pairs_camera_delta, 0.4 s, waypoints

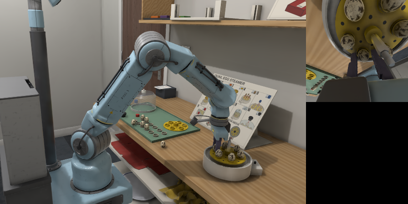R 243 166 954, -4 95 30, -3 30 -95, 32. Base. Camera 514, 4 -95 -30

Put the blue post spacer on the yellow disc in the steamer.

position x=+3 y=-81 z=-25 rotation rx=+0.0 ry=+0.1 rz=+0.0
